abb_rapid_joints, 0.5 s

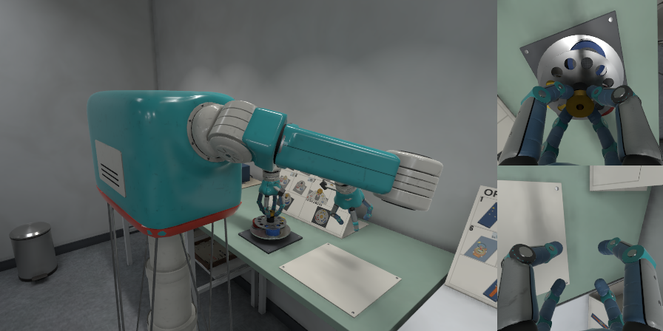R joints 48 65 -61 116 -130 71 -67, 479 -297 137, 43 -1 -90, 59 -75 29, 59, tips 0 -36 123, 37 0 123, 0 36 123, -36 0 123. L joints 78 14 -86 85 -102 75 -70, 389 -28 94, 0 -2 -100, -92 -40 0, 26, tips 0 19 123, 19 0 123, 0 -20 123, -20 0 122. Torso joints 577. Base. Camera -322 -720 532, 64 73 -26, 75 -66 0
T_ROB_R: MoveAbsJ [48.4,64.6,-60.8,115.5,-130.4,71.4,-66.7], vmax, fine, tool0;
T_ROB_R: g_MoveTo 59.2;
T_ROB_R: Set_thumb [0.0,-36.3,122.9];
T_ROB_R: Set_index [37.2,0.0,123.5];
T_ROB_R: Set_middle [0.0,36.4,123.4];
T_ROB_R: Set_ring [-36.5,0.0,122.9];
T_ROB_L: MoveAbsJ [77.9,14.0,-85.9,84.6,-101.9,75.5,-69.8], vmax, fine, tool0;
T_ROB_L: g_MoveTo 25.7;
T_ROB_L: Set_thumb [0.0,19.5,122.9];
T_ROB_L: Set_index [19.5,0.0,122.7];
T_ROB_L: Set_middle [0.0,-19.6,123.1];
T_ROB_L: Set_ring [-19.8,0.0,122.3];
Set_torso [577.1];
Set_base [0.0,0.0,0.0];

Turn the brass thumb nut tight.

T_ROB_R: MoveAbsJ [48.4,64.6,-60.8,115.6,-130.4,71.4,-66.7], vmax, fine, tool0;
T_ROB_R: g_MoveTo 59.4;
T_ROB_R: Set_index [37.1,0.0,123.5];
T_ROB_R: Set_middle [0.0,36.2,123.4];
T_ROB_R: Set_ring [-36.1,0.0,122.8];
T_ROB_L: MoveAbsJ [80.9,14.2,-89.6,84.6,-98.6,72.1,-130.2], vmax, fine, tool0;
T_ROB_L: g_MoveTo 10.8;
T_ROB_L: Set_thumb [0.0,9.3,118.8];
T_ROB_L: Set_index [5.5,0.0,116.7];
T_ROB_L: Set_middle [1.0,-5.8,117.2];
T_ROB_L: Set_ring [-7.7,0.0,117.3];
Set_base [0.1,0.0,0.0];
